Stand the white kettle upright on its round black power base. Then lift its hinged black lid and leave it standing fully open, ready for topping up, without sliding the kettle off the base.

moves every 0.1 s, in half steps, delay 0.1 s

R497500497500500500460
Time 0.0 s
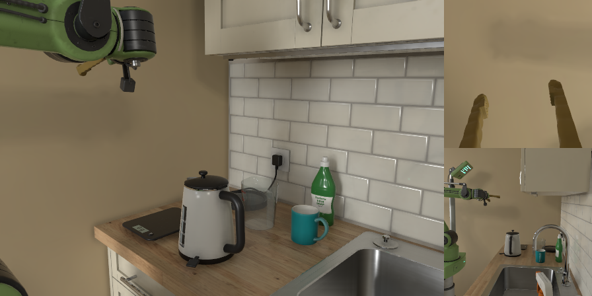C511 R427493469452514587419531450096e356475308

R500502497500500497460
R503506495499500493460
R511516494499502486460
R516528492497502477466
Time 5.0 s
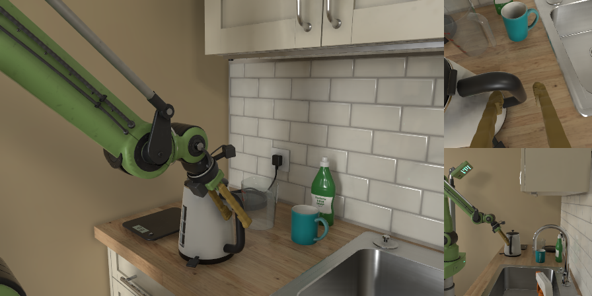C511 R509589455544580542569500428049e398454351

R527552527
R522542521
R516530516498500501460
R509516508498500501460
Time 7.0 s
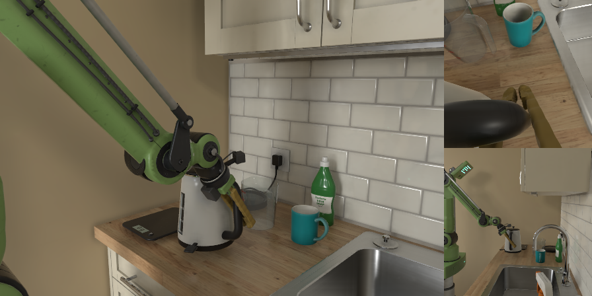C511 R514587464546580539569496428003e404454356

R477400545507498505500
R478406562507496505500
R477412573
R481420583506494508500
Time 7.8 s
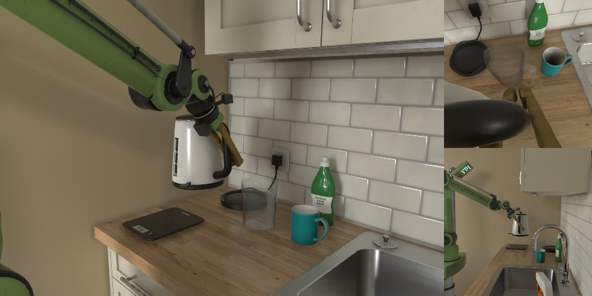C511 R509557497544579541573495432003e405453357

R514474605506492508500
R520486606508492509500
R530496602506492511500
R539506597505492509500
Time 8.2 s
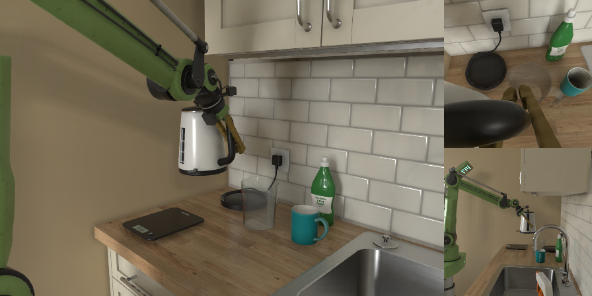C511 R514555520543579544576495435003e415455374

R545514595505492509500
R553524589506492508500
R556532581506492508500
R560540572505494509500
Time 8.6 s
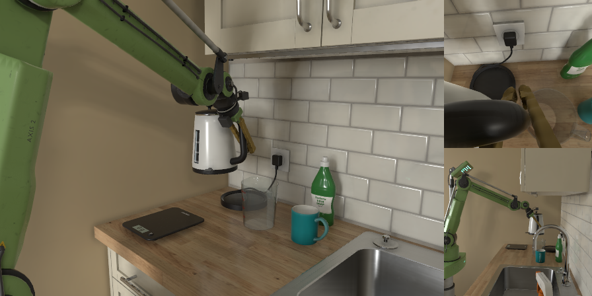C511 R526563543541579546580494440003e427461394

R562548566505494512500
R563556554506494511500
R560562544
R549562535505496509500
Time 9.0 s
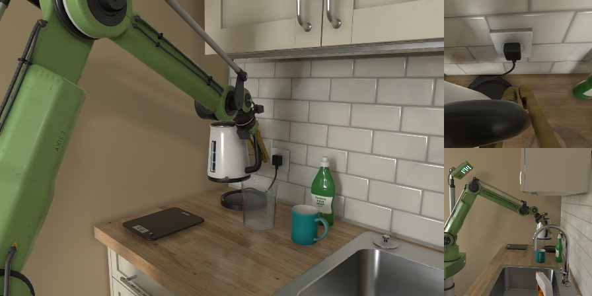C511 R538574554539579548581494442003e439470410

R537558526
R524548514
R515538506
R506524501
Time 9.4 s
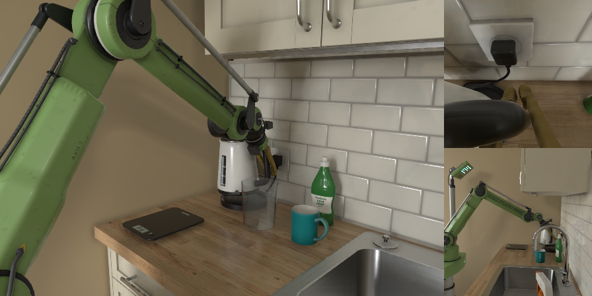C511 R544587559539579548582494443003e446477418

R502512499
R496500495503500510500
hold
hold
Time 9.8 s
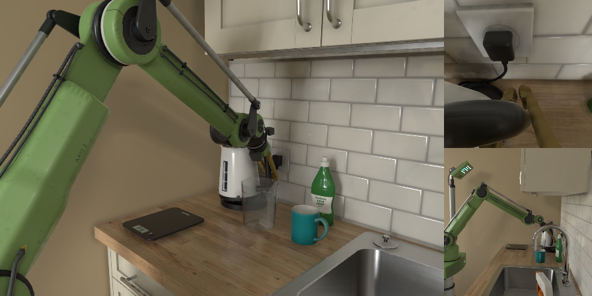C511 R545590560539579548582494443003e447478419

R495490497506500513500
R496490498506500516500
hold
hold
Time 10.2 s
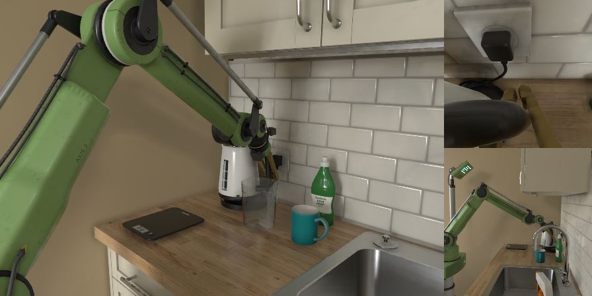C511 R545590560536580549583497444003e448478419

hold
R495490497505500512500
R497490497
R503492500
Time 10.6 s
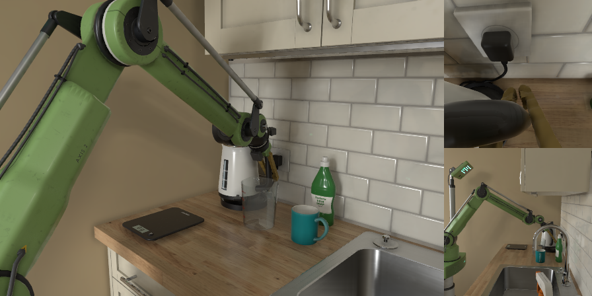C511 R545590560535580549583498444003e448478419

R508496504
R513502510506500511500
R515504511
R512506508
